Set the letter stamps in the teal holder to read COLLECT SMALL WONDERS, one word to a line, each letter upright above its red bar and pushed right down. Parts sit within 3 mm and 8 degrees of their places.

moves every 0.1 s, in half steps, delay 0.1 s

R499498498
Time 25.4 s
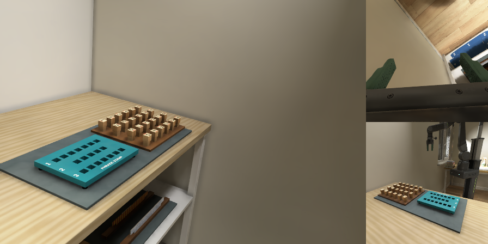C520 R644526447500600500416500446110e637436360

R482502495500498500500
R455508486500492500500
R424514478502488499500
R396520472502484499500
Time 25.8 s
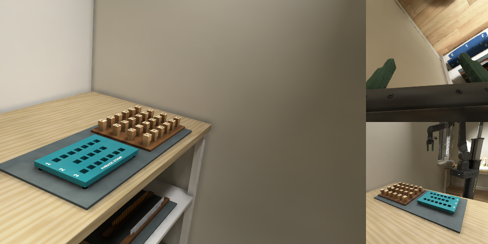C520 R638528445500600500418500443110e636436359

R382522469501482502500
R381524467499480503500
R381524467498480501500
R380524468500482500500
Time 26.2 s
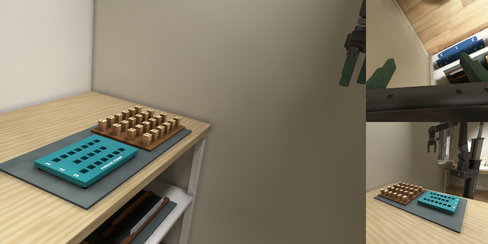C520 R613533439500600500426500432110e632436356

R380524468501482502500
R380522468499480503500
R380522468498480501500
R380524468500482500500
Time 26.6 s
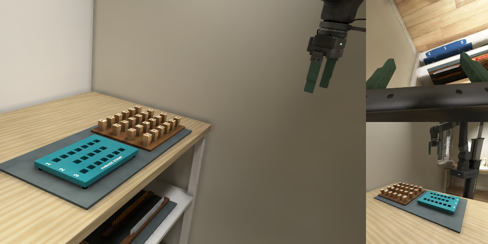C520 R587538432500600500437500423110e624437357

R380524468501482502500
R382524469499480503500
R381524470499480503500
R381524470498480501500
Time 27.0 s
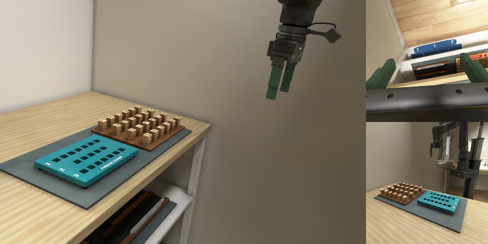C520 R562543425500600500448501414110e612440360

R396520472500484500500
R422514479501488502500
R454508487499492503500
hold
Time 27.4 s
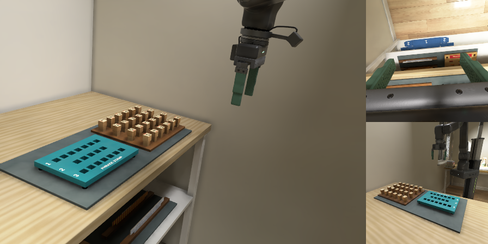C520 R541547420500600501458501409110e600445362

hold
hold
hold
R502498499
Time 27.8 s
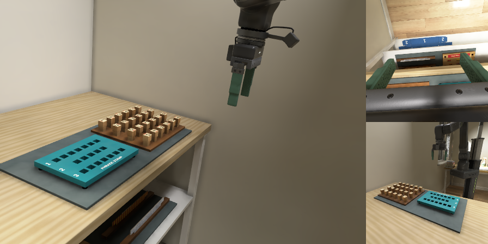C520 R540547420500600500459500409110e598446362

hold
R503496498
hold
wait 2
B501500500
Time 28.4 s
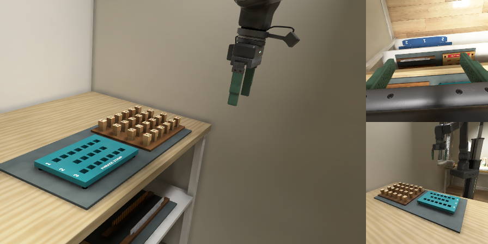C520 R540547420500600500459500409110e599445362

B507501500
B517502500
B528504500
B539505500
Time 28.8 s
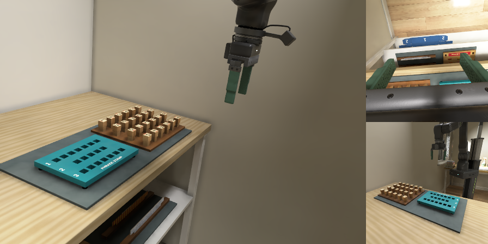C520 R537547423500600500459500409110e597445364

B548506501
B555507501
B560508500
B564508500
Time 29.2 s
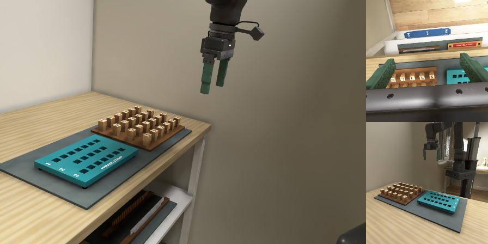C520 R523547440500600500459500409110e584445380

B566508501
B566508501
B563508500
B559508500
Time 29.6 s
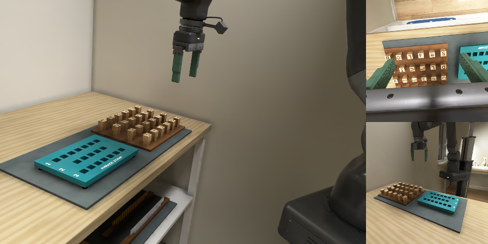C520 R504547462500600500459500409110e565445401

B552507500
B544505500
B535504500
B525503501
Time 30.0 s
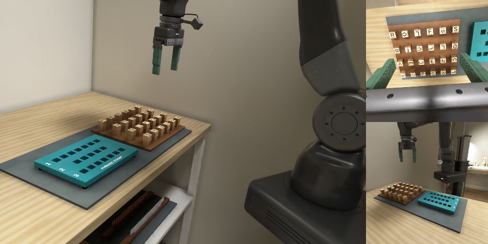C520 R491547479500600500459500409110e551445419

B514502501
hold
hold
hold
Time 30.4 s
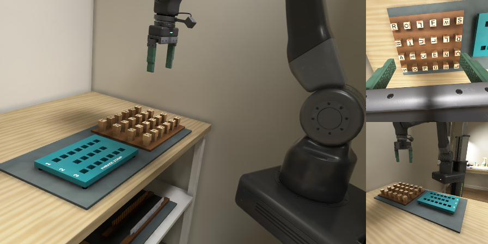C520 R487547482500600500459500409110e546445424

hold
hold
hold
hold
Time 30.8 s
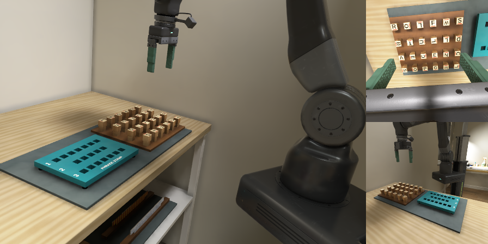C520 R487547482500600500459500409110e546446425

R488520489500500500460
R471546481500500500460
R453572471500500500460
R441586464500500500460
R438594462501500502460
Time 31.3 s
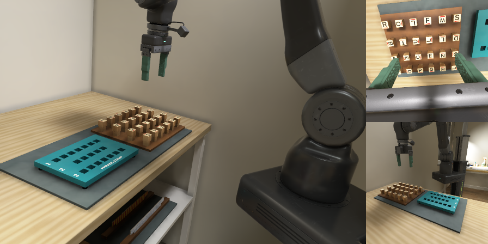C520 R481556479500600500459500409083e539449426

R438594462501500502462
R439592460
R441590459
R452574466
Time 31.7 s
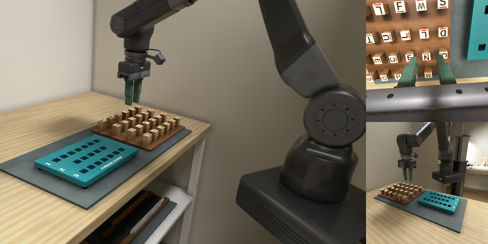C520 R469574472500600500459500409032e524459427

R467552478
R485524491
R495506496
R502498499
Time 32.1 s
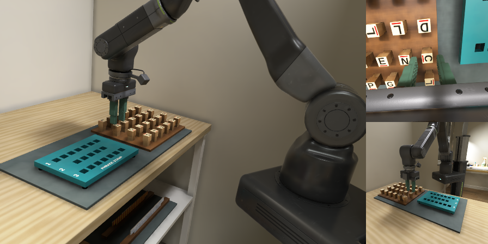C520 R459589466500600500459500409032e514467426

hold
hold
hold
R503514501
R503530501
